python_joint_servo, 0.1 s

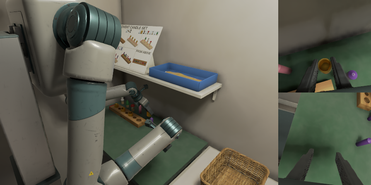R joints -20 8 11 124 40 -96 -92, 336 -213 97, 18 47 -86, 98 1 21, 59. L joints 13 10 -34 96 0 -70 29, 620 87 82, 57 -8 -82, -14 -99 0, 33. Torso joints 915. Base. Camera -149 -649 705, 61 68 -41, 74 -67 0
right.servo_j([-0.345, 0.133, 0.184, 2.173, 0.698, -1.669, -1.610])
right.gripper.move(0.059)
left.servo_j([0.227, 0.177, -0.598, 1.675, -0.007, -1.215, 0.501])
left.gripper.move(0.033)
torso.move(0.915)
base.move(0.000, 0.000, 0.000)

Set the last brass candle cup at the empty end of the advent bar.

left.servo_j([0.131, 0.217, -0.578, 1.794, -0.046, -1.247, 0.539])
left.gripper.move(0.023)
